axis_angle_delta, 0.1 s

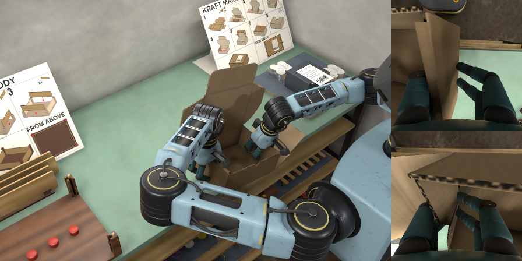R 474 -79 828, 28 1 -96, -2 100 1, 0, tips 18 -6 130, 19 6 129, -19 4 130, -19 -9 131. L 468 139 883, 1 0 -100, -3 100 0, 6, tips 19 6 125, 19 -16 128, -19 -17 128, -19 7 130. Base. Camera -136 660 1808, 57 -46 -69, -63 -78 0

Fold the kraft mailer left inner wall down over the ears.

right position: 0.0 0.0 -0.2; rotation: -0.86 0.50 0.07 0.4; thumb: 0.0 2.7 -1.9; index: 0.1 -3.8 -3.2; middle: 0.1 -3.9 -3.3; ring: 0.1 4.0 -3.1
left position: 0.0 0.0 1.8; rotation: 0.11 0.97 -0.23 0.4; gripper: 0.0; thumb: 0.0 -0.2 -0.1; index: 0.0 0.6 -0.3; middle: 0.0 0.7 -0.2; ring: 0.0 -0.4 -0.2
base: 0.0 0.0 0.0
